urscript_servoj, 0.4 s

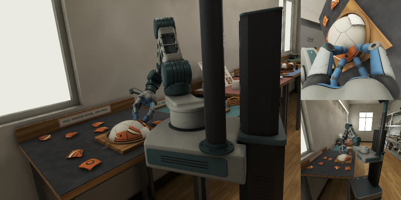R joints 56 -1 30 132 -42 48 76, 364 -152 59, 5 72 -69, -27 -66 -70, 30, tips 0 -24 155, 33 0 158, 0 25 156, -34 0 158. Torso joints 566. Base. Camera -159 677 371, 47 -86 -22, -88 -46 -11
servoj([0.9817, -0.0134, 0.5323, 2.3046, -0.7367, 0.8447, 1.3295])
rq_move(208)
set_thumb([0.000, -0.024, 0.155])
set_index([0.033, 0.000, 0.158])
set_middle([0.000, 0.025, 0.156])
set_ring([-0.034, 0.000, 0.158])
set_torso([0.566])
set_base([0.000, 0.000, 0.0000])

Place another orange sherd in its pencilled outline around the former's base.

servoj([0.9993, 0.0062, 0.4918, 2.2726, -0.7796, 0.9198, 1.3518])
rq_move(127)
set_thumb([0.000, -0.048, 0.158])
set_index([0.048, 0.000, 0.157])
set_middle([0.000, 0.052, 0.157])
set_ring([-0.049, 0.000, 0.157])
set_base([0.000, 0.000, -0.0001])
